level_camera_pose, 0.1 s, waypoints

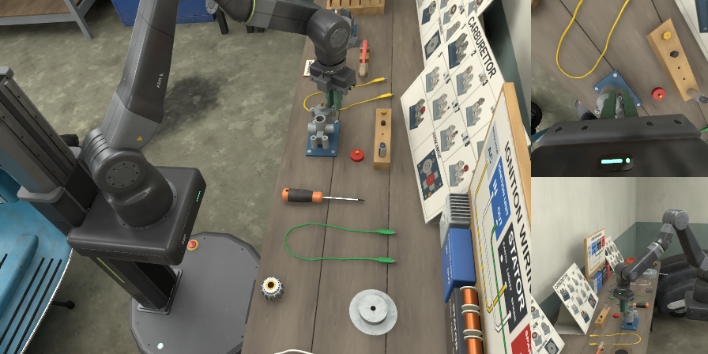R 39 814 852, -1 100 0, 74 0 -67, 13. Base. Camera 1732, -14 78 61, 98 18 0
R510704463499600500574500433013 B500500500

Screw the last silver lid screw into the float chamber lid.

R509704463500600499600500496000
